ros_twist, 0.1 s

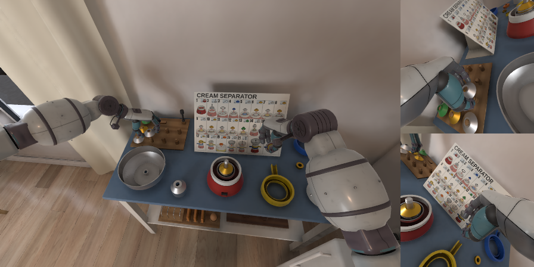R 585 -496 186, -1 0 -100, 99 16 -1, 26, tips 21 35 153, 34 82 154, 9 81 154. L 801 21 97, 2 -2 -100, -42 91 -2, 50, tips 21 -22 153, 34 -92 155, 9 -93 155. Base. Camera 147 -222 810, 65 -1 -76, -8 -99 -6

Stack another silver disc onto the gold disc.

right_twist: {linear: {x: 0.000, y: 0.000, z: 0.000}, angular: {x: 0.00, y: 0.00, z: 0.00}}
right_gripper: {position: 0.027}
right_thumb: {thumb_x: 0.000, thumb_y: 0.000, thumb_z: 0.000}
right_index: {index_x: 0.000, index_y: 0.000, index_z: 0.000}
right_middle: {middle_x: 0.000, middle_y: 0.000, middle_z: 0.000}
left_twist: {linear: {x: -0.119, y: -0.162, z: 0.073}, angular: {x: 0.01, y: -0.02, z: 0.24}}
left_gripper: {position: 0.035}
left_thumb: {thumb_x: 0.000, thumb_y: 0.000, thumb_z: 0.000}
left_index: {index_x: 0.000, index_y: 0.000, index_z: 0.000}
left_middle: {middle_x: 0.000, middle_y: 0.000, middle_z: 0.000}
cmd_vel: {linear: {x: 0.000, y: 0.000}, angular: {z: 0.00}}
